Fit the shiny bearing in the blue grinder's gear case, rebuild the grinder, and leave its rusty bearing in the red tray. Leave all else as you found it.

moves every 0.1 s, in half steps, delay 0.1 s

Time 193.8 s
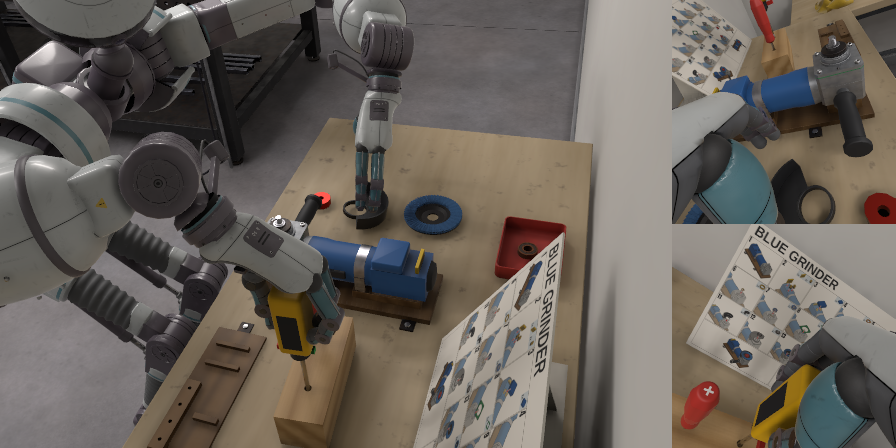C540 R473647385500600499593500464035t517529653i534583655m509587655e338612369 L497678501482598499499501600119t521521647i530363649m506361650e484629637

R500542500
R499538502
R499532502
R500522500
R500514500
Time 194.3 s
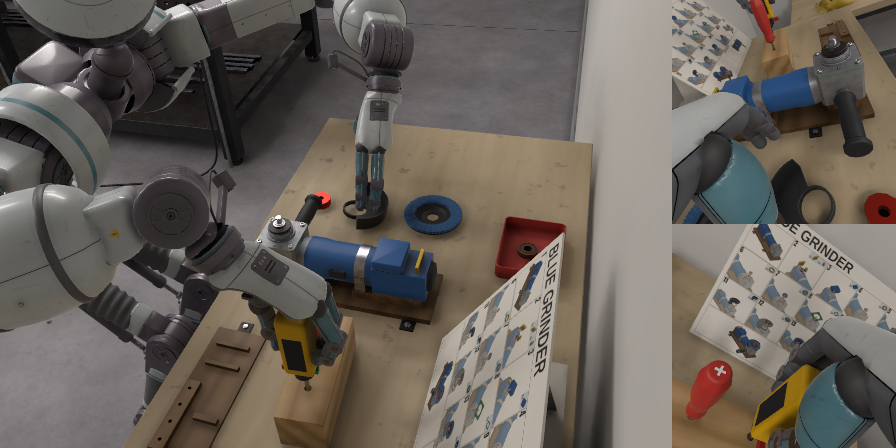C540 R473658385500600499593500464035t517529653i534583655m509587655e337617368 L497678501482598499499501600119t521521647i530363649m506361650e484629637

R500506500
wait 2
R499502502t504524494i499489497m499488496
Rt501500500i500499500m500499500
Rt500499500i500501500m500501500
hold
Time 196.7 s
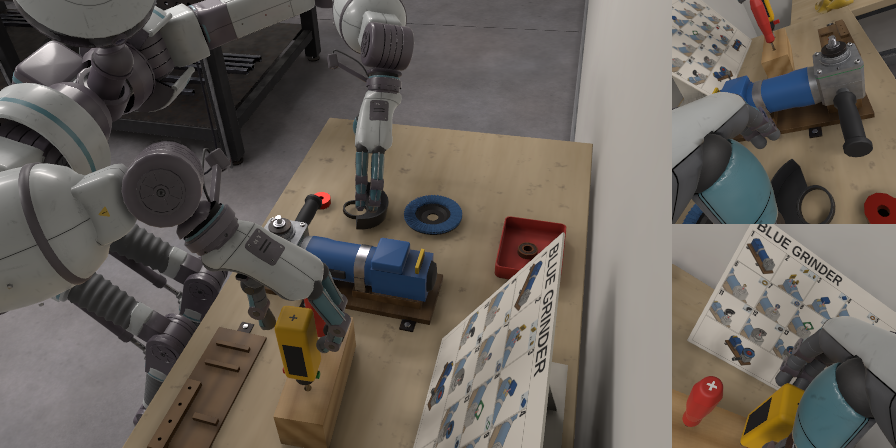C540 R473648385500600499593500464063t521516653i534599655m510600655e338613369 L497678501482598499499501600119t521521647i530363649m506361650e484629637

R500444500e506476506
R500446500e508478505
R501450498
R500464500 L500500500
hold
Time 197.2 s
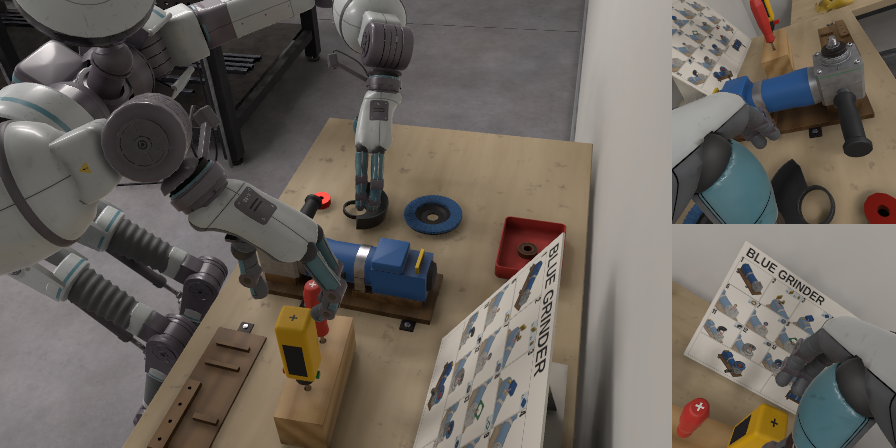C540 R473633385500600499593500464063t521516653i534599655m510600655e339606371 L497678501482598499499501600119t521521647i530363649m506361650e484629637

R500498500
hold
hold
hold
L499524502500498500500
L498546503500496500500e500516504
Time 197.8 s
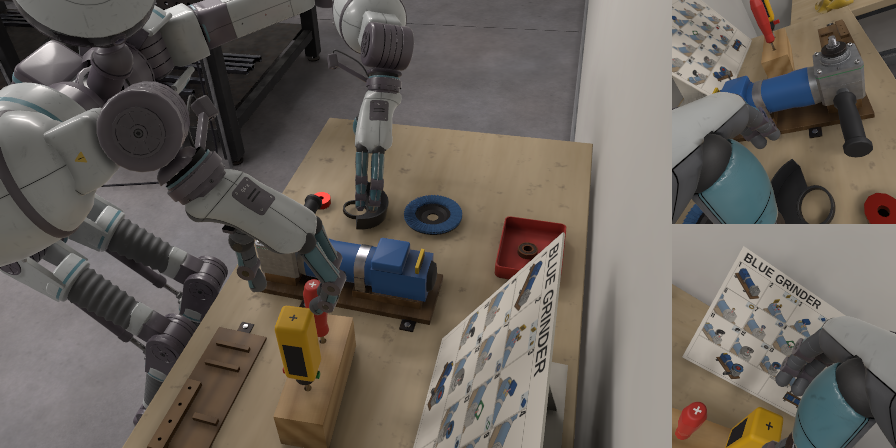C540 R473631385500600499593500464063t521516653i534599655m510600655e339605371 L497678501482598499499501600119t521521647i530363649m506361650e484629637

L498554503500496500500e500518504
L499546502e500514504
L498538499
L500530500
L500516500
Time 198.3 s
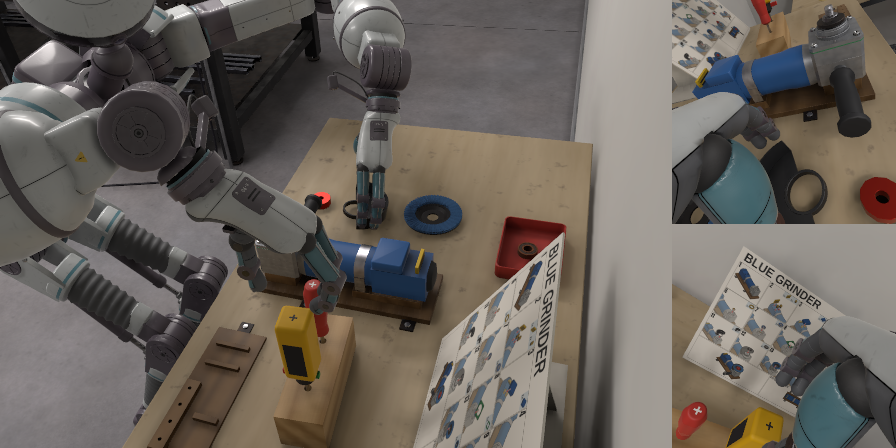C540 R473631385500600499593500464063t521516653i534599655m510600655e339605371 L497690501482598499497501600119t521521647i530363649m506361650e484633638

hold
hold
Lt500499501i500502501m500503501
Lt500496503i500505503m500506503
Lt500495503
Lt500495503i500505503m500505503
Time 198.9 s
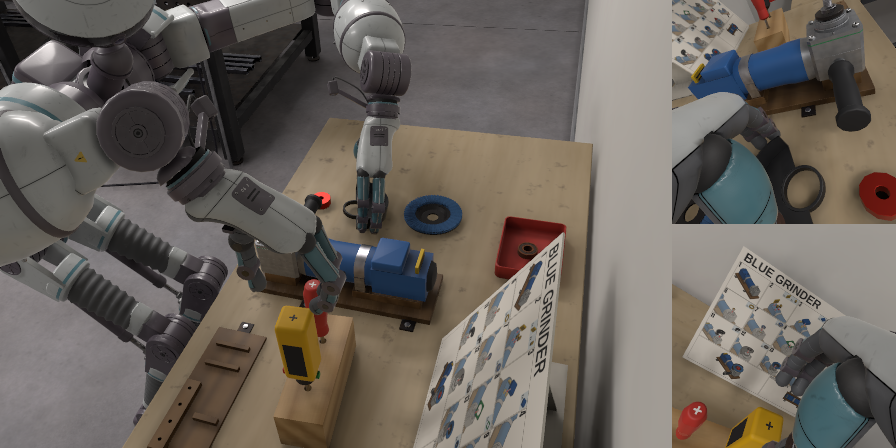C540 R473631385500600499593500464063t521516653i534599655m510600655e339605371 L497692501482598499497501600119t521521648i530364650m506364651e485634638

Lt500494503i500506503m500505502
Lt500495502m500505501
Lt500497501i500501500m500505500
Lt501499500m500505500
L500502500500498500500m500505500
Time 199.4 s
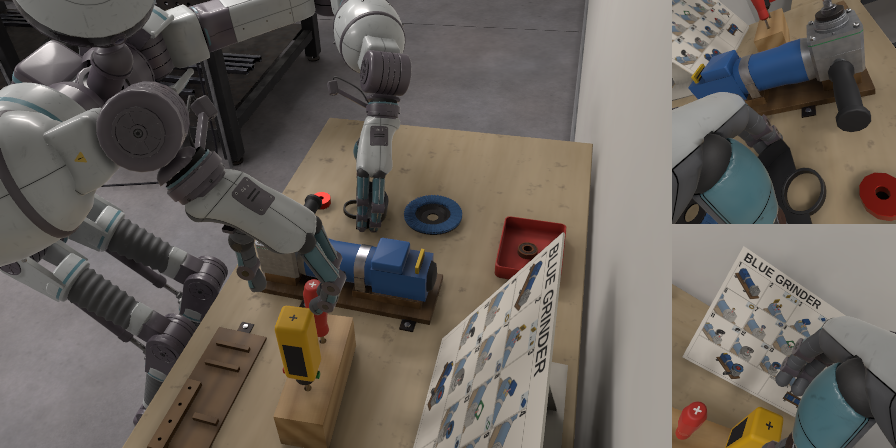C540 R473631385500600499593500464063t521516653i534599655m510600655e339605371 L497692501482598499497501600119t521517651i530370653m506372654e485634638

Lm500506500
Lm500505500
Lt500498501m500505500
Lm500506500
hold
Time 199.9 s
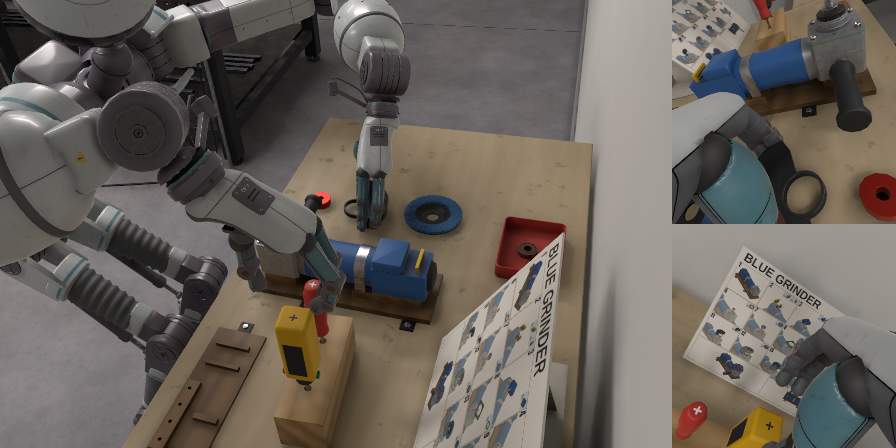C540 R473631385500600499593500464063t521516653i534599655m510600655e339605371 L497692501482598499496501600119t521518650i530371654m506380654e484634639

Lt500494502i500502501m499500500
Lt500489503i500504501m500501500
Lt500486504i500505501m500502500
L500500500i500507502m500504501
hold
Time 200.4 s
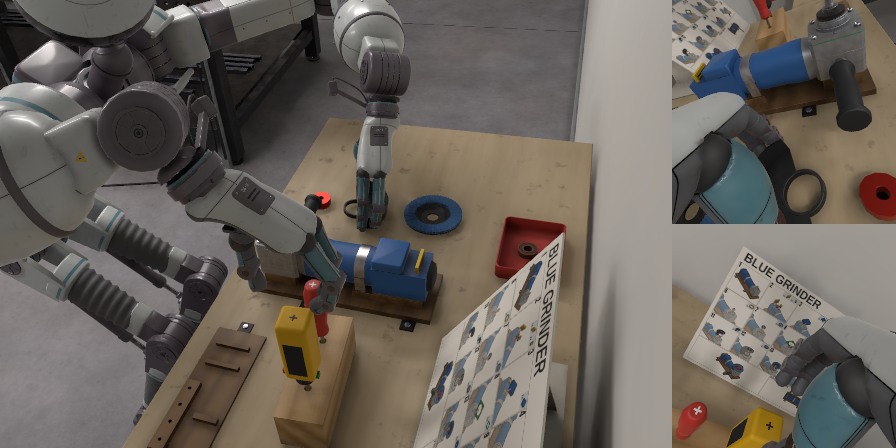C540 R473631385500600499593500464063t521516653i534599655m510600655e339605371 L497692501483598499496501600119t521516651i530372654m506380654e484634639

Lm500505500
L500498500
hold
hold
L500496500
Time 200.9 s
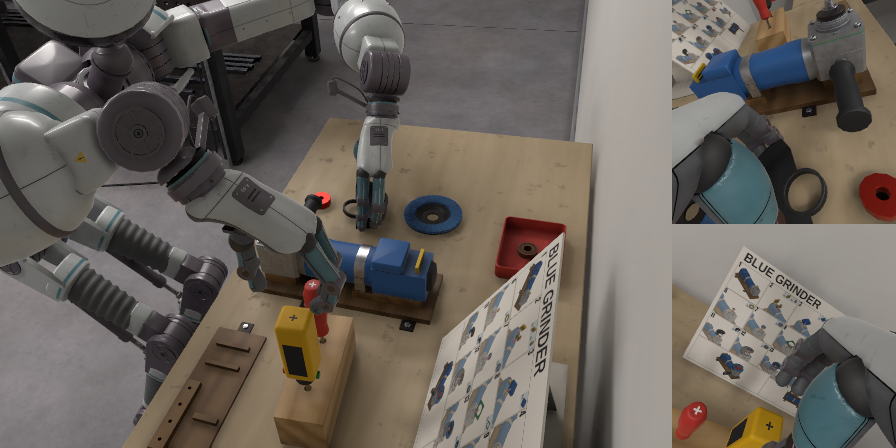C540 R473631385500600499593500464063t521516653i534599655m510600655e339605371 L497692501482598499496501600118t521516651i530372654m505381654e484634639

hold
L500496500
hold
hold
hold
L500492500t500479505i499515504m501507501
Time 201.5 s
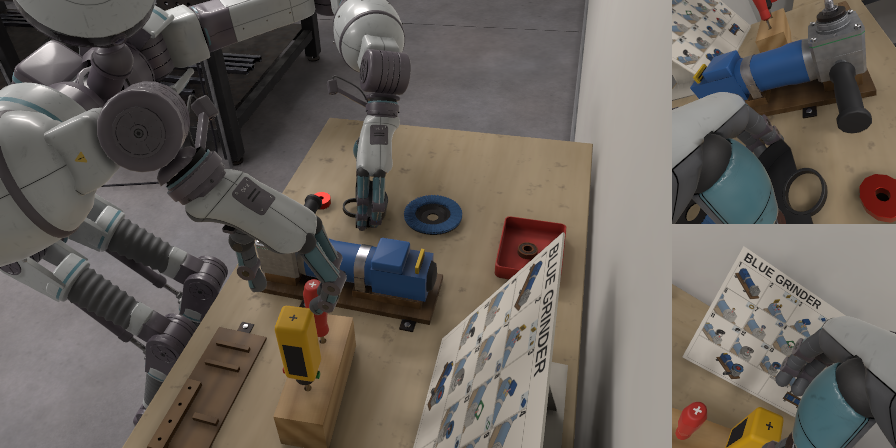C540 R473631385500600499593500464063t521516653i534599655m510600655e339605371 L497691501482598499496501600118t521516651i530372654m505381654e484634639

L500484500t501462506i499526505m501513500
L500474500t501450504i499534505m501518499
L500466500t501449504
L500462500t502447504i498533504e498480499
L500468500m501514499e498480499
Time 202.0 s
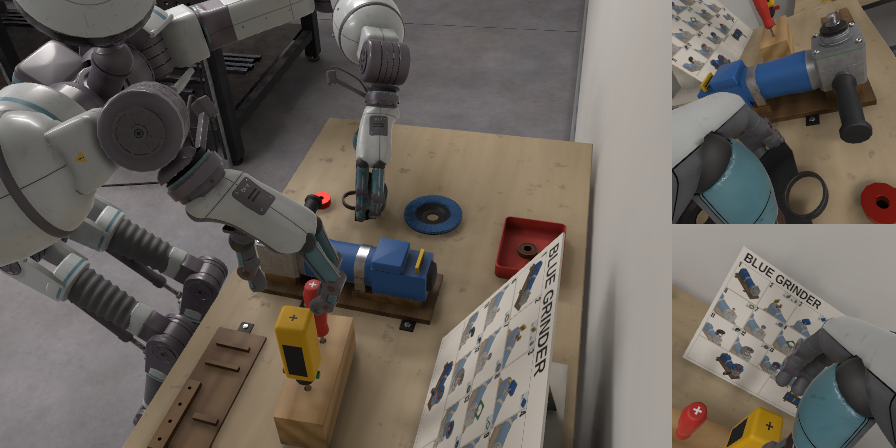C540 R473631385500600499593500464063t521516653i534599655m510600655e339605371 L497685501482598498496501600116t520516651i531375655m505385655e484632639

L500482500
hold
hold
hold
R495500485500486500500 L500474500
R492498471500468500500 L499448497
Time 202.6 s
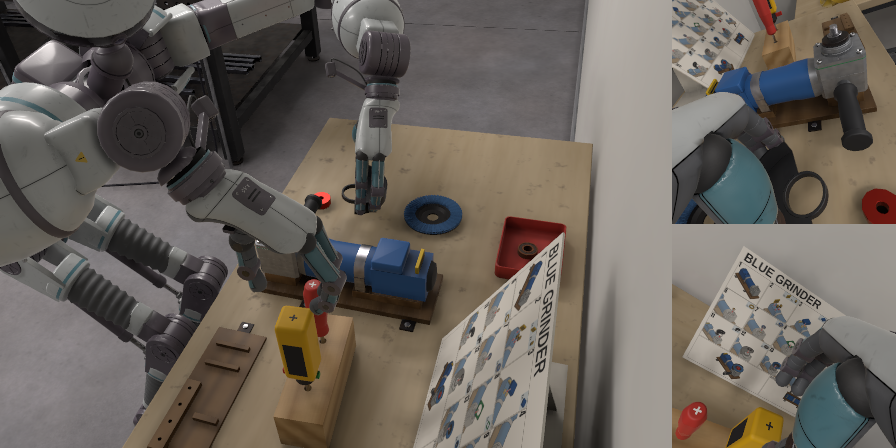C540 R473631385500600499593500464063t521516653i534599655m510600655e339605371 L497682502482598499496501600116t520516651i530375655m505384655e484630639

R488500459500458500500 L493422488e499460490
R488500456500454500500 L484410478501502498500t504447505e500452478
R488500459501456498500 L468412461499508497500e508454462
R491500466501462498500 L455428445499514494500e514462449
R497502479500478500500 L446448429497516493500e518468435
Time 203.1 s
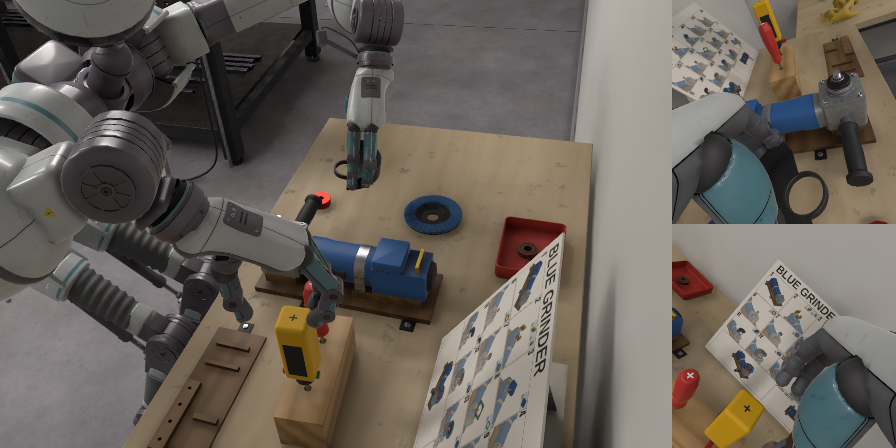C540 R471630376500600499600500500063t521516653i534599655m510600655e337613369 L493663497483599499498501600116t521516651i530375655m505385655e484620634

L439466421495516492500e518470428
L436474418495516492500e517474425
L433476419494516494500e515476422
L434478417494516494500e513480420
L436480421494516494500e509478420
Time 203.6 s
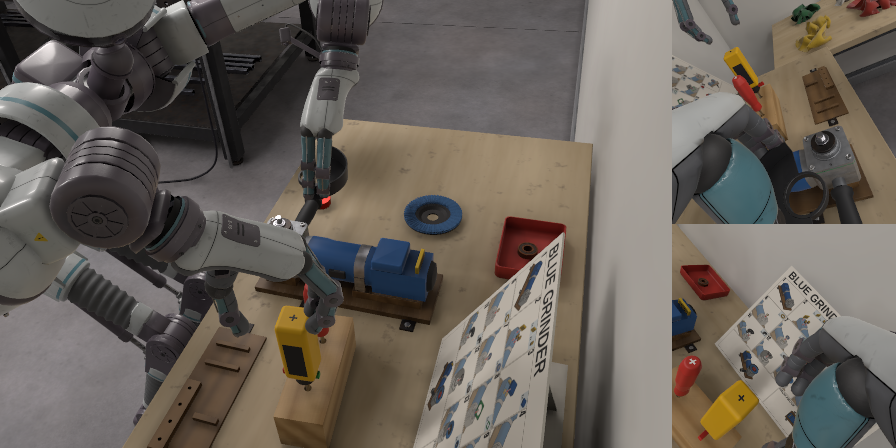C540 R470631373500600499600500510063t521516653i534599655m510600655e338613369 L477652476490599498514504599116t521517651i530375655m505385655e489612614

R498500499 L444486428496514495500i497531504m502513499e506482428
L454496442495512497500e506494439
L471516467497508498500e506508468
L490530489e505514489
L500524500e503512502
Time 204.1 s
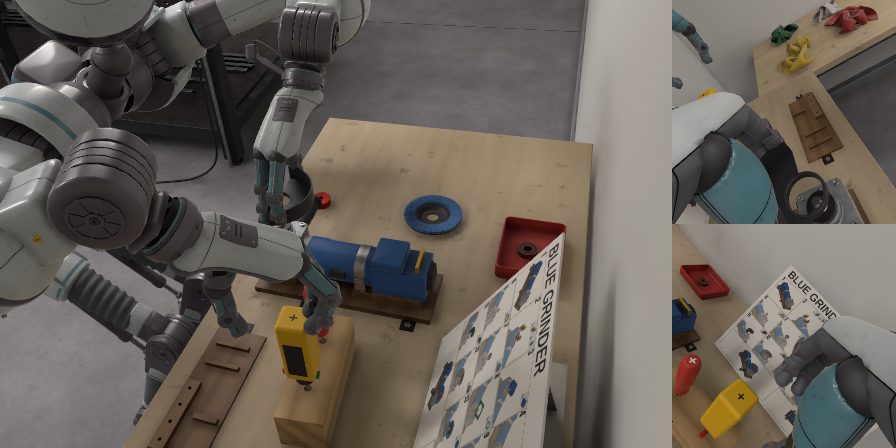C540 R470631373500600499600500510063t521516653i534599655m510600655e338613369 L464651458494600496526506596116t521517651i530375655m505385655e491609597

L502508501
hold
hold
R500500500
hold
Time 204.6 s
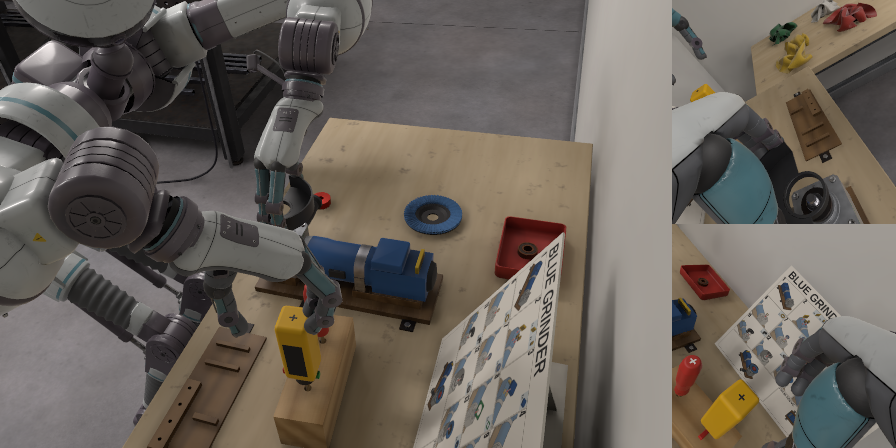C540 R470631373500600499600500509063t521516653i534599655m510600655e338614369 L464654458494600495526506596116t521517651i530375655m505385655e492611597

L500506500
L498518499498500499500
L497530498498502499500
L498534499
L500530500e503512499
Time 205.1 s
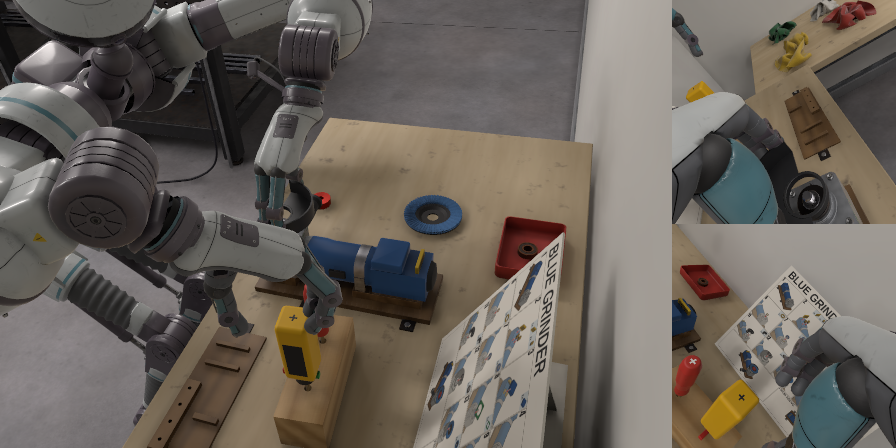C540 R470631373500600499600500509063t521516653i534599655m510600655e338614369 L463658458494600495526507596116t521517651i530375655m505385655e492613597

L502524501e500502500
L500514500e500500500
Le500500500
hold
hold
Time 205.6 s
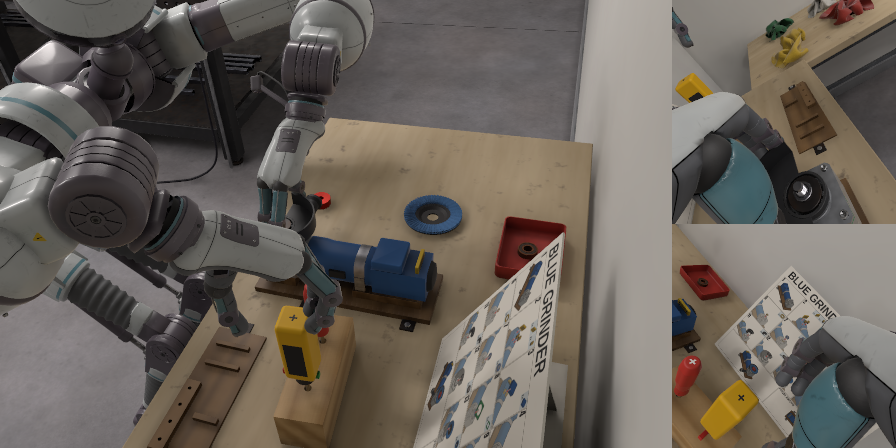C540 R470630373500600499600500509063t521516653i534599655m510600655e338614369 L463664458494600494527507596116t521517651i530375655m505385655e493615597

hold
L500506500
L500512500
L499516502
L499518502
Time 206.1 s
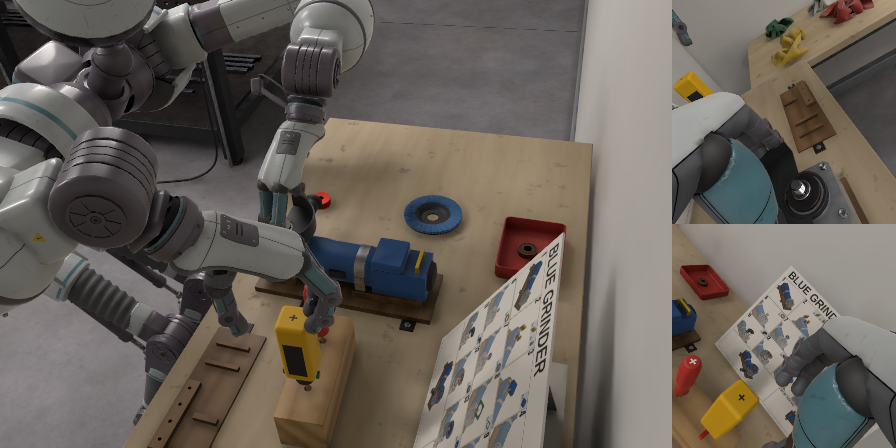C540 R470631373500600499600500509063t521516653i534599655m510600655e338614369 L464665458494600494526507596116t521517651i530375655m505385655e493615597

L500524500
L500530500t502446504i500531504m501514498
hold
L500528500
hold
hold
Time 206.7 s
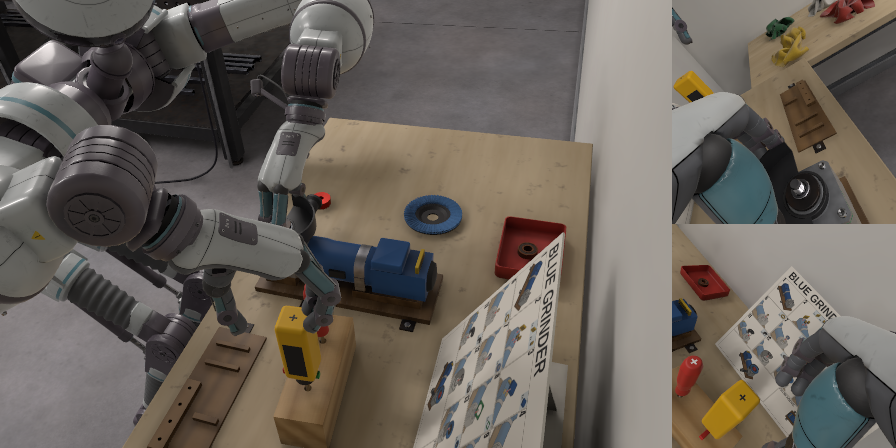C540 R470630373500600499600500510063t521516653i534599655m510600655e338614369 L464665458494600494526507596116t521516651i530375655m505385655e493616597

L500520500
L500510500
L500502500
L500496500
L499494502
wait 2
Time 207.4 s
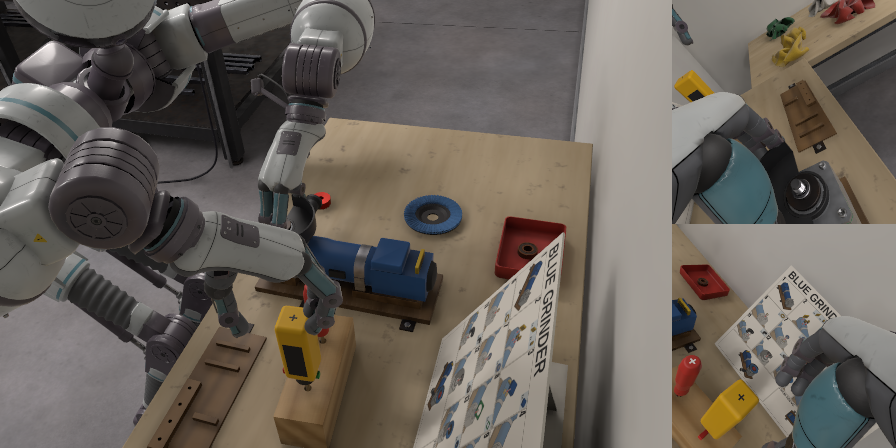C540 R470631373500600499600500509063t521516653i534599655m510600655e338614369 L464665458494600494526507596115t521516651i531375655m505385655e493616597

Lt500473506i499515504m501507500
Lt500499500i500499500m500500501
Lt500501500m500499500
Li500498500
L498498499m500500499
Lt501500500i500498500m500499500
Lt501503499i500494497m500495500
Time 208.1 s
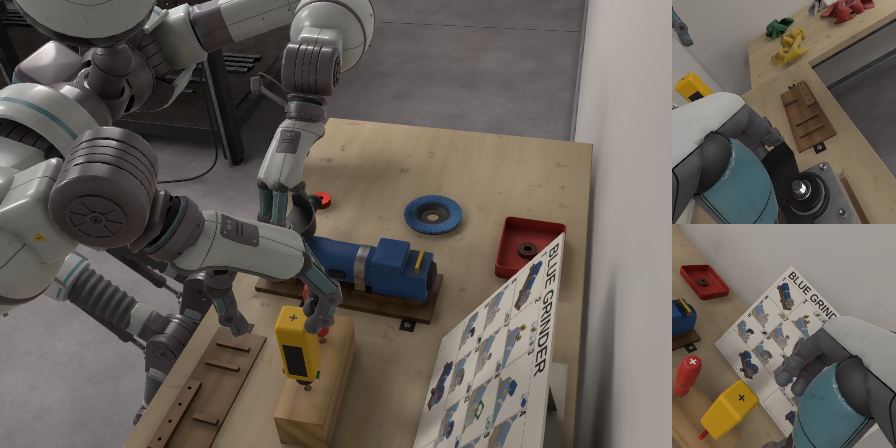C540 R470631373500600499600500510063t521516653i534599655m510600655e338614369 L464664458494600494526507596119t520519650i530374655m505383655e493616597

Lt501503499i500489495m501486500
Lt501505496i500487493m501481496
Lt500502498
Lt500498500i499496498m500493497
Li499500500m500498499
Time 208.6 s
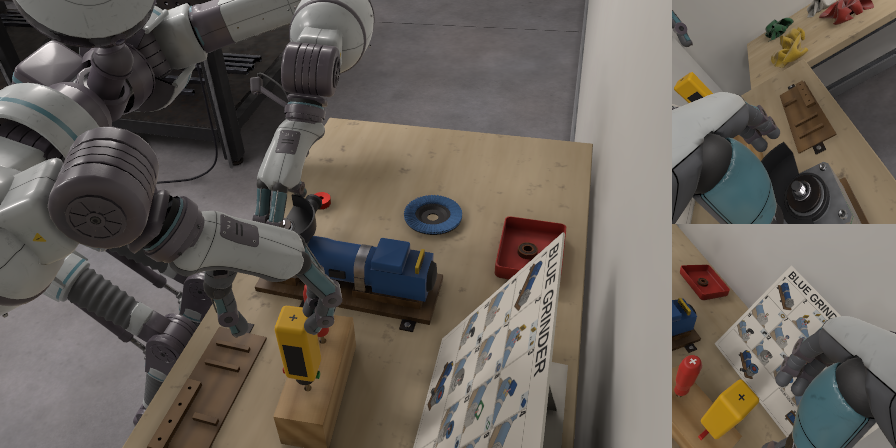C540 R470631373500600499600500509063t521516653i534599655m510600655e338614369 L463664458494600494527507596119t521524647i531361648m505364652e493616597

Lt500497501i500502502
Li500503502
L500488500i500503502e497488501
L500468500i500503501e495478504
L500452500e494476498
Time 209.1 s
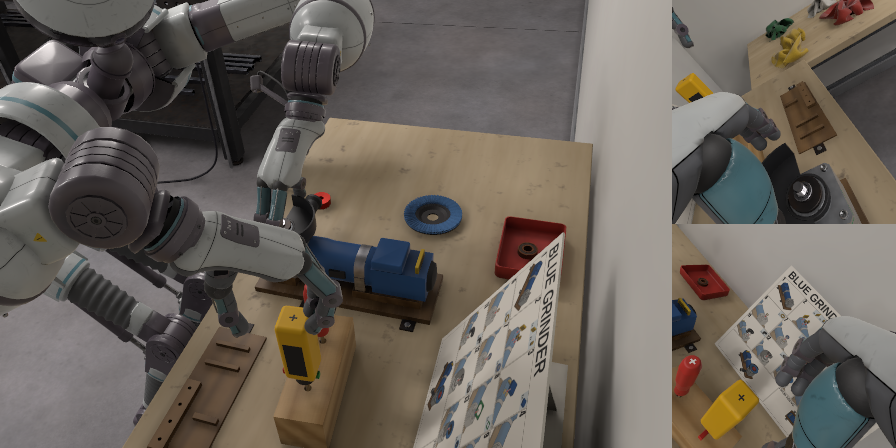C540 R470630373500600499600500510063t521516653i534599655m510600655e338613369 L464662458494600494527507596119t521520649i530363650m505363651e493615597

L500450500e494478498
L500460500
L500482500
hold
hold
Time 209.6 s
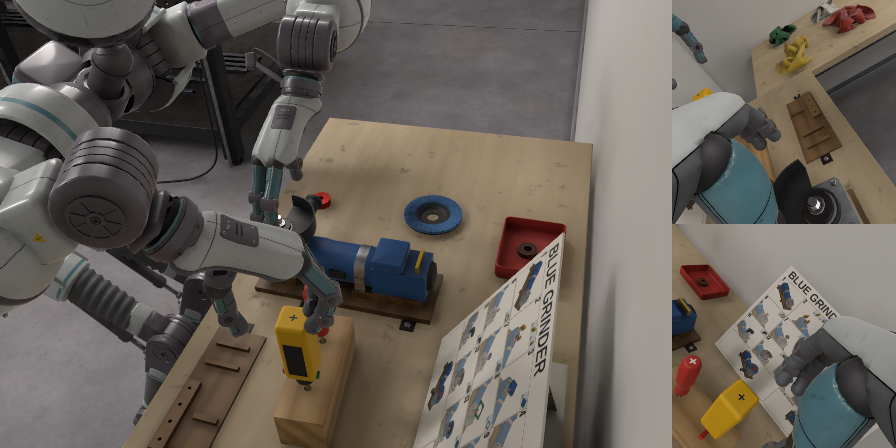C540 R470631373500600499600500509063t521516653i534599655m510600655e338614369 L463653458494600494527507596119t521520649i530365650m505363651e491610597

L500500500
Lt500499500i501501501m501501500
Lt500498501i502502502m501502501
Lt500496502i503504503m502504502
Lt500494503i503505503m503505503
Lt500496502
hold
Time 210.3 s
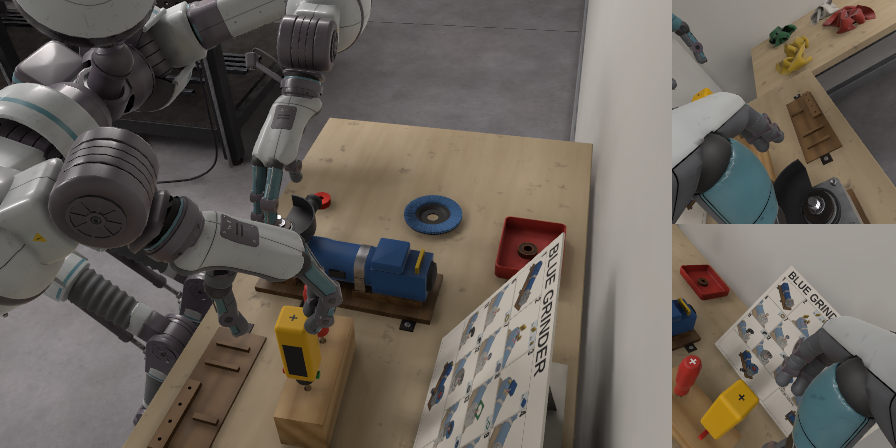C540 R470631373500600499600500509063t521516653i534599655m510600655e338614369 L463653458494600494527507596119t521516651i533369653m508368654e491610597

hold
Lm500501500
L505500503
L526502515
L552504531501502498500
L575506546e502526542
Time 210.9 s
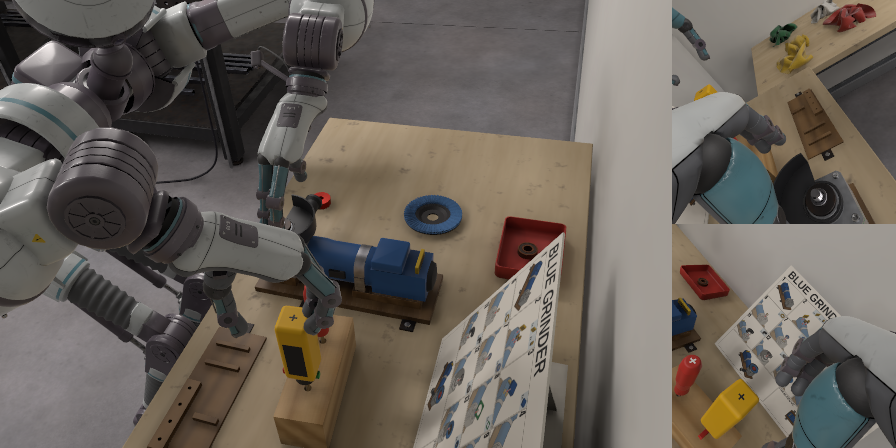C540 R470631373500600499600500509063t521516653i534599655m510600655e338614369 L467653460495600495527507596119t521514652i534372654m509370654e492611598

L591506554501502498500e500526548
L596506557501504498500e500528545
L596506557502504497500e498524539
L596510557504502498500e499524535
L597506555504502498500e498520529
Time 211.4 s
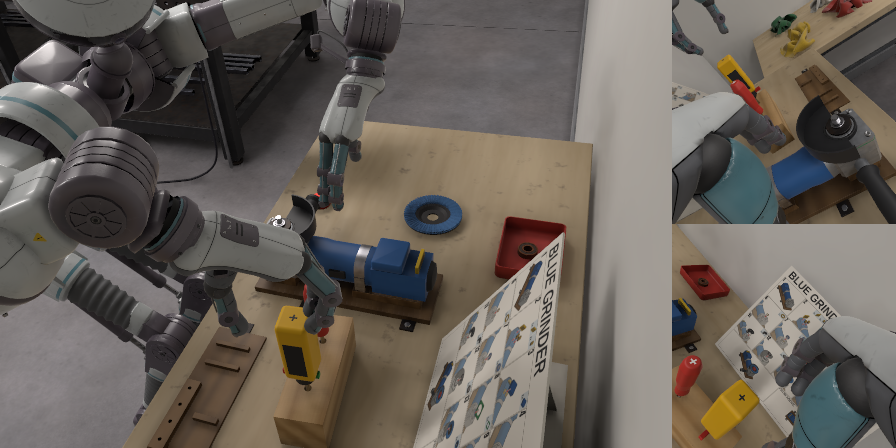C540 R470631373500600499600500510063t521516653i534599655m510600655e338614369 L492655475496600496530505595119t521514652i534372654m509370654e492619610

L596508557502504497500e498520525
L595510556502504497500e499520521
L591526554502502497500e499524521
L583544548503502495500e500526514
L560572536e501536513
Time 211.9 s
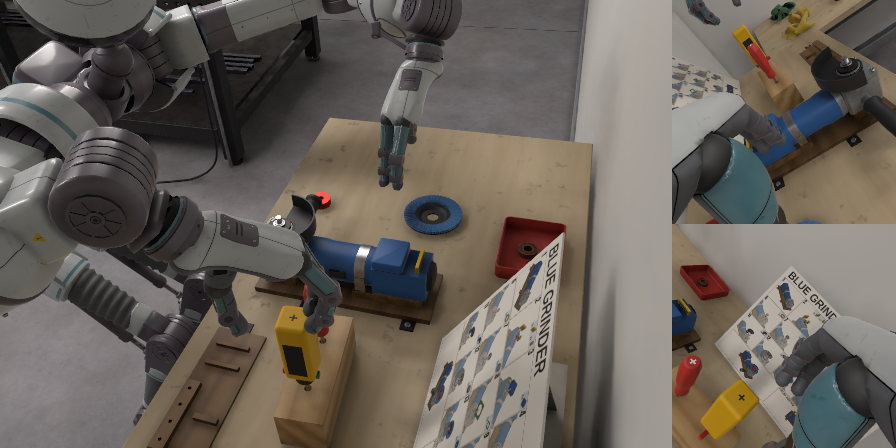C540 R470631373500600499600500509063t521516653i534599655m510600655e338614369 L517660491498600497532503595119t521514652i534372654m509370654e491626618

L538590522e501544513
L517588511e502540508
L505564503e500530507
L498532499e500516504
L498512499e500504500
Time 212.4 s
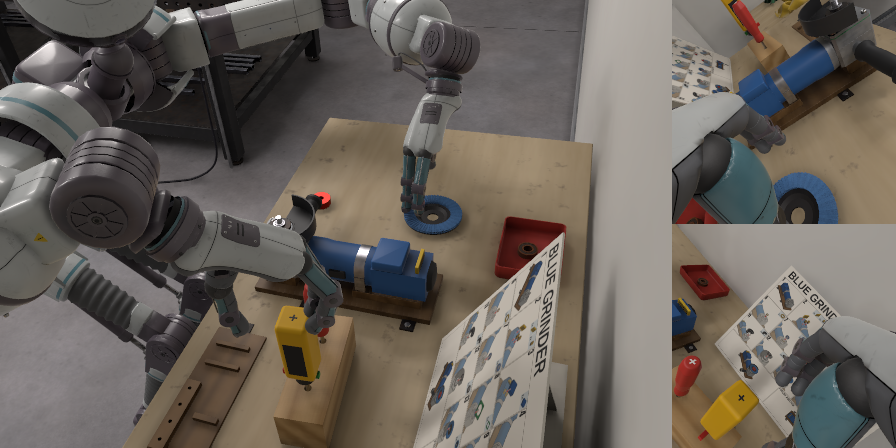C540 R470631373500600499600500509063t521516653i534599655m510600655e338614369 L525680495499600498533502594119t521514652i534372654m509370654e491636621

hold
hold
L500500500
hold
hold
hold
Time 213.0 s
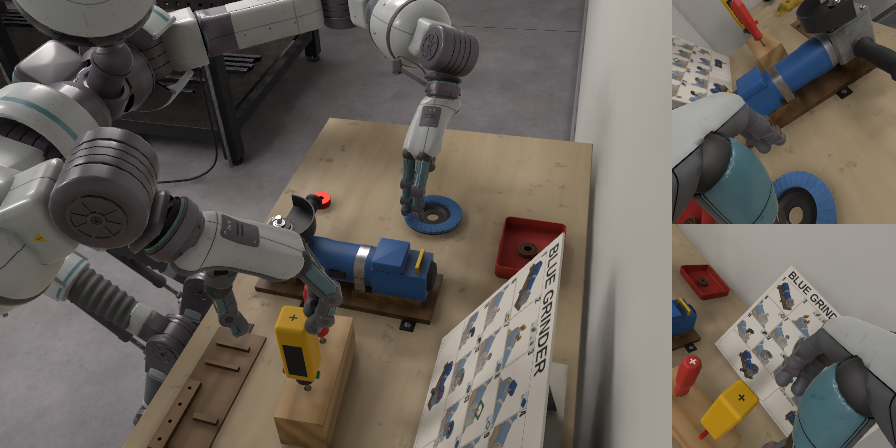C540 R470631373500600499600500510063t521516653i534599655m510600655e338613369 L525680495500600498533502594119t521514652i534372654m509370654e491636621

L502524501
L504548500500502500500
L506558502e501526503
L503550502e500518504
L499538502
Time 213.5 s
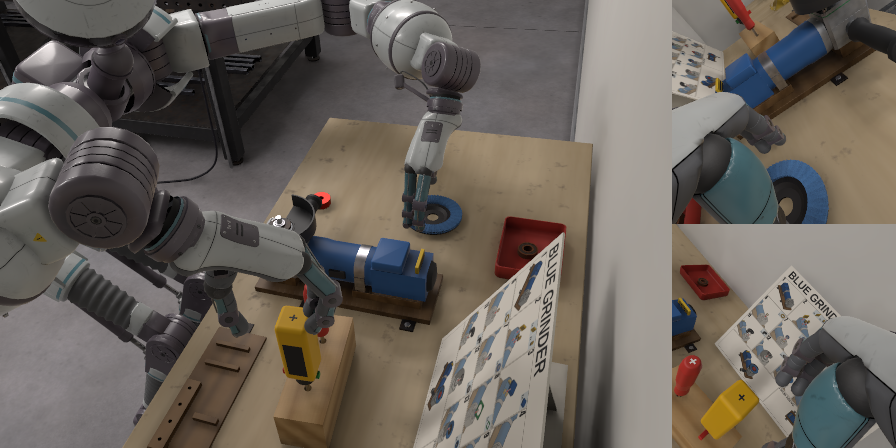C540 R470631373500600499600500509063t521516653i534599655m510600655e338614369 L526690496499600498534502594119t521514652i534372654m509370654e492640621

L498526499
L500516500
hold
hold
Lt500494501i500502500m500503500
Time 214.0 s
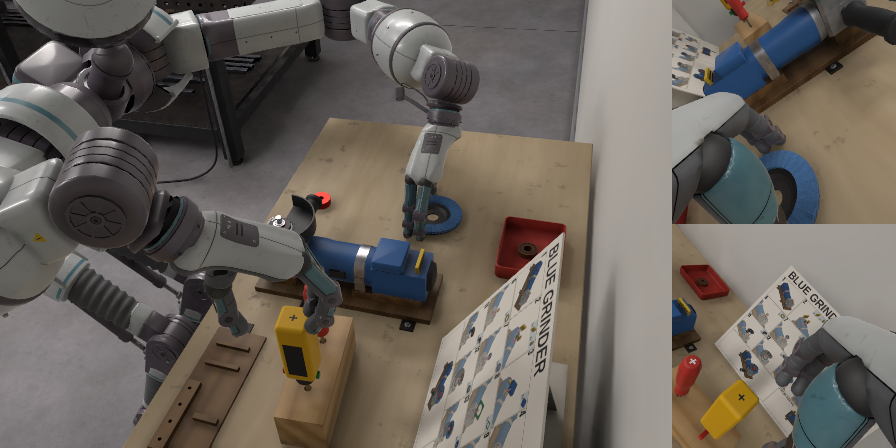C540 R470631373500600499600500509063t521516653i534599655m510600655e338614369 L526695496500600498534502594119t521514652i534372654m509370654e492643621

Lt500490501i500505500m500506500
Lt500491501i500504500
Lt500493501i500499499m500506501
Lt500494500m500506500
Lt500494500i501495498
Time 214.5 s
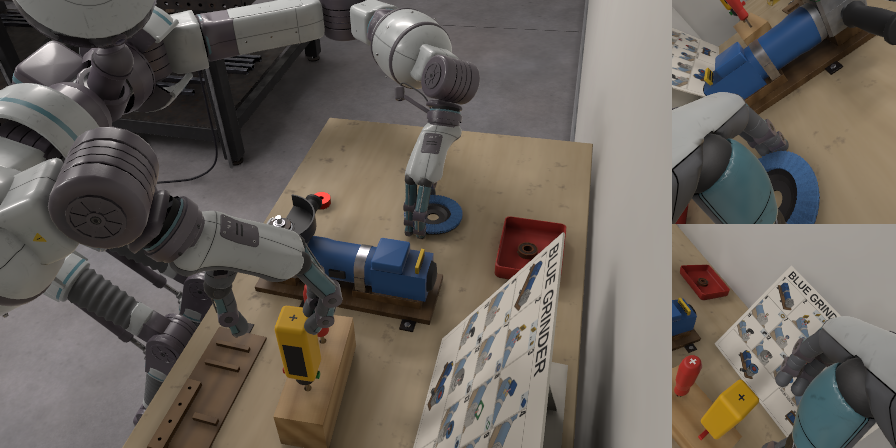C540 R470631373500600499600500509063t521516653i534599655m510600655e338614369 L525695496500600498534502594104t521503653i533382657m509377655e492643621

Lt500499500i501491498m501500500
Lt500489502i500496499m500505501
Lt500477502i500503501m500511501
Lt501469501i499510502m499516500
Lt500472500m500518500
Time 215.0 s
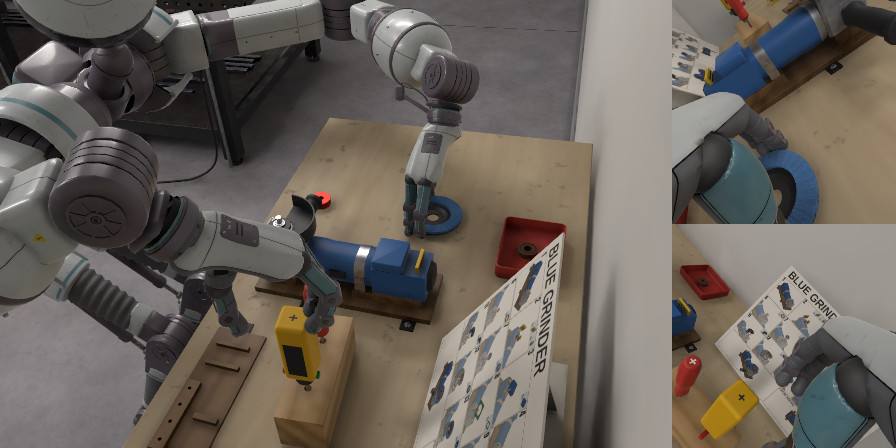C540 R470631373500600499600500509063t521516653i534599655m510600655e338614369 L525695496500600498534502594099t522498654i533381657m509376655e492643621

L500494500i499507501m500519500
L500484500
L500474500i499505501
L500468500t499472500
L500462500e499478502
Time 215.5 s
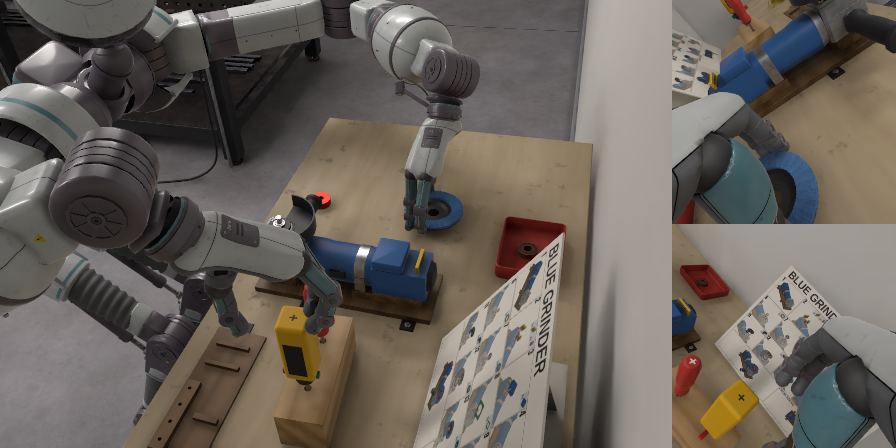C540 R470631373500600499600500509063t521516653i534599655m510600655e338614369 L525691496499600499534502594097t522498654i533384657m508378655e492642621

L500462500e499476497
L500474500
hold
hold
hold
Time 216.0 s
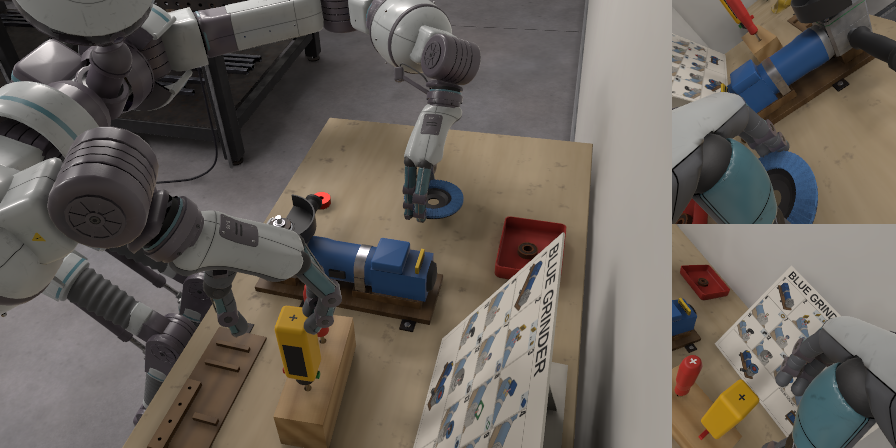C540 R470631373500600499600500510063t521516653i534599655m510600655e338613369 L525685496499600498534502594097t522498654i533384657m508377655e491638621

L501474498
L498442499
L497414498e500456493
L491400496e499448490
L473398487e498446489
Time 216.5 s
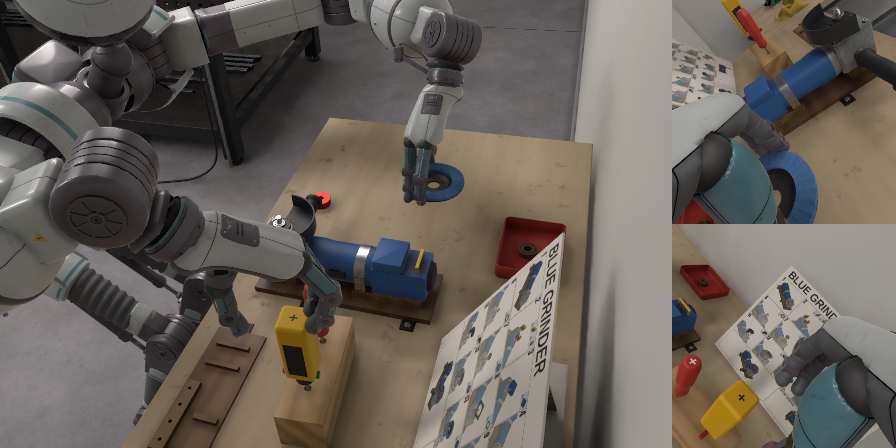C540 R470631373500600499600500509063t521516653i534599655m510600655e338613369 L525671495500600498534502594097t522498654i533384657m508377655e491634620

L451410476e497450486
L427436465500502500500e498464489
L410462459e499472487
L402486456502504501500e501480484
L399484454e500478481
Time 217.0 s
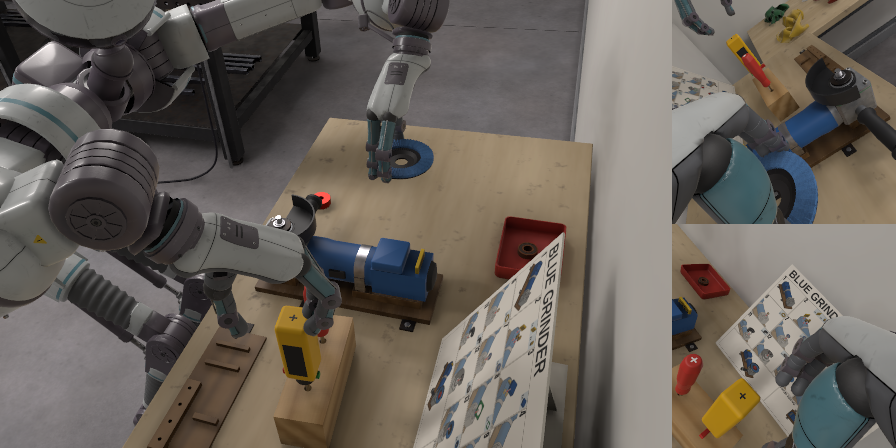C540 R470631373500600499600500509063t521516653i534599655m510600655e338614369 L507653487500600499535501594097t522498654i533384657m508377655e491622617

L398494456499504502500e502482475
L399492454e501478472
L399492454499502502500e502478468
L399490454499504502500e502476461
L399494454e500472460
